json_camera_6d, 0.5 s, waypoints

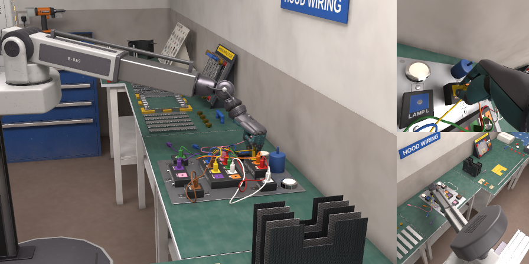R 191 68 1696, -2 97 25, 88 14 -45, 0, tips 16 38 123, 16 60 122, 7 33 70, -8 29 64, -17 30 57. Base. Camera 678, 0 -95 -33
{"arm": {"position": [0.191, 0.068, 1.696], "rotation": [0.472, -0.207, 0.857, 0.881, 0.136, -0.452], "gripper": 0.000, "thumb": [0.016, 0.038, 0.123], "index": [0.016, 0.060, 0.122], "middle": [0.007, 0.033, 0.070], "ring": [-0.008, 0.029, 0.064], "little": [-0.017, 0.030, 0.057]}, "base": [0.000, 0.000, 0.000]}

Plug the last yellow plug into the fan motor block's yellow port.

{"arm": {"position": [0.190, 0.077, 1.701], "rotation": [0.472, -0.207, 0.857, 0.881, 0.139, -0.452], "gripper": 0.000, "thumb": [0.018, 0.065, 0.111], "index": [0.020, 0.038, 0.114], "middle": [0.007, 0.033, 0.070], "ring": [-0.008, 0.029, 0.063], "little": [-0.016, 0.031, 0.057]}, "base": [0.000, 0.000, 0.000]}
